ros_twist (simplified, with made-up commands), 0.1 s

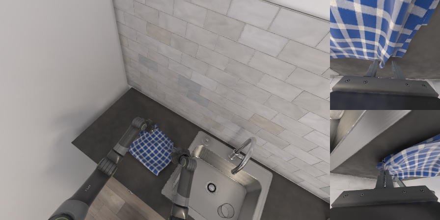R 709 102 230, 38 60 -71, -85 53 0, 2. L 763 324 209, 49 -5 -87, 10 99 0, 39. Camera 313 -25 1267, 49 28 -83, 56 -83 6

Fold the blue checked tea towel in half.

right_twist: {linear: {x: 0.000, y: 0.000, z: 0.000}, angular: {x: 0.00, y: 0.00, z: 0.00}}
right_gripper: {position: 0.000}
left_twist: {linear: {x: 0.000, y: 0.000, z: 0.000}, angular: {x: 0.00, y: 0.00, z: 0.00}}
left_gripper: {position: 0.024}
